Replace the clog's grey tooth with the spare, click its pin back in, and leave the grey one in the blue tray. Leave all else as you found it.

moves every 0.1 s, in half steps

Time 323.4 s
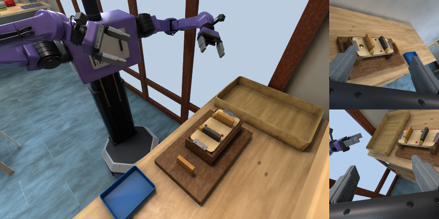C544 R463565391589544514493542409094e334552360 L550591434506534406409462481094e504599553

hold
R505506492500502502500 L497504492502498500500
R512518481498506504493 L492512477506496499492
R524538462497510510500 L485524450514490499500
R538558441494516516494 L475538423522484498493
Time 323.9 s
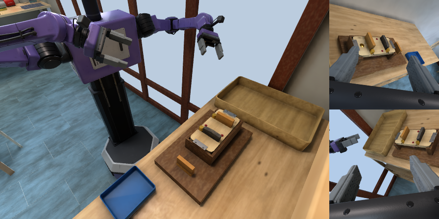C544 R465567389588545511491541409087e336551360 L549593431508536407410463478086e506597553

R550576420492522521500 L468550398530480497500
R559590407490528525494 L461558382535476495493
R562596400489530527500 L458560373537476496500
R564600396489530529494 L456560369537474496493
R562600396487530529500 L456560369537472496500
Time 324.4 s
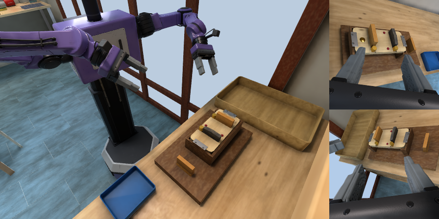C544 R477585370579560493468532411069e349544357 L542605408522558421414473457065e526581538

R563600394487532529494 L456560369539472494493
R562600396487532529500 L456560369539472494500
R562600396487532527494 L456560371539472494494
R562600396487532527500 L456560375537472494500
R560598397487530527495 L455556379535474495500
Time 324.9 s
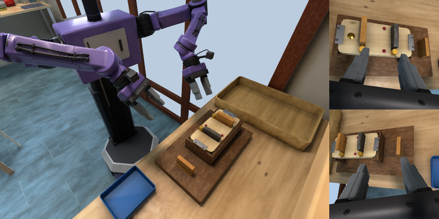C544 R489604350563573473446517417052e372539356 L534616383536574443423489437052e539562498

R558596399487530527500 L458548395531476495500
R555590405489528527500 L466538418524482496500
R548578418490526523500 L475524445518488498500
R540560438492520517500 L487512471510494499497
R528540461493514511500
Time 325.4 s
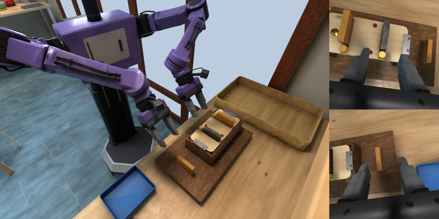C544 R498620334546579460432502427052e394544357 L529622370542580458430500429049e533557470

R516520479495508506497
hold
R500502496
hold
hold
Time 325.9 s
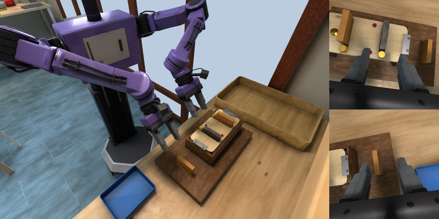C544 R500621332543579457430500429049e398545358 L529622370542581458430500429049e533557469

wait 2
L502512498
L507524495500500500497
L513546487
L518564482500500500497
L520578480
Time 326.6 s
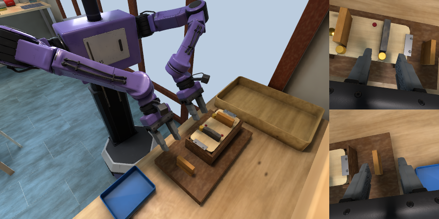C544 R500621332543579457430500429049e398545358 L530628368542581459430500429044e533560468

L520582480500500500497
L515572485
L511558489498500500492
L507538495
L502522498
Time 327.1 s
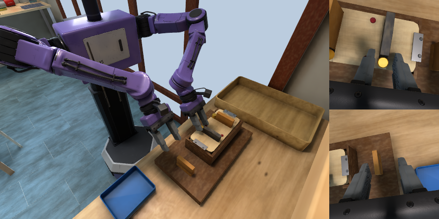C544 R500622332543579457430500429049e398545358 L533641366542581458430500429033e533567464

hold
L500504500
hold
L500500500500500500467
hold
